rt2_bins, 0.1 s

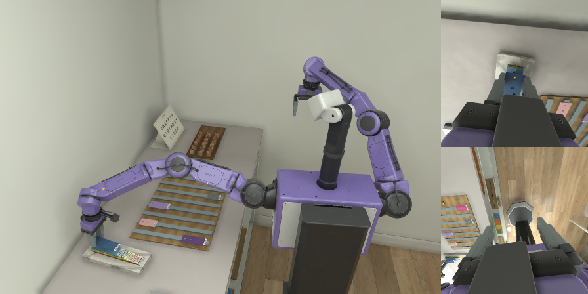R 489 29 1268, 0 0 -100, 0 -100 0, 94. L -10 844 927, 2 7 -100, 97 -22 0, 39. Base. Camera -972 280 1998, 84 7 -54, 9 -100 1

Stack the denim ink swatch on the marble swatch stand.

0 128 128 128 128 128 128 0 128 127 127 128 128 128 165 128 128 128
